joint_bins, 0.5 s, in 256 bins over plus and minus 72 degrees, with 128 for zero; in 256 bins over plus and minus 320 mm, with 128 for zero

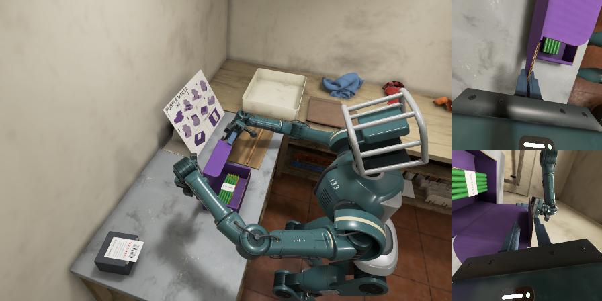R joints 57 37 -42 76 -39 68 -7, 547 -100 980, 0 100 1, -43 0 91, 30. L joints 97 27 -78 57 -77 97 -57, 588 156 946, -2 -32 -95, -100 2 2, 2. Torso joints 250. Base. Camera 297 771 1803, 21 -70 -69, -95 -31 3

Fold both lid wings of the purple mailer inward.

141 138 126 119 122 148 130 92 128 128 128 128 128 128 128 0 128 128 128 128
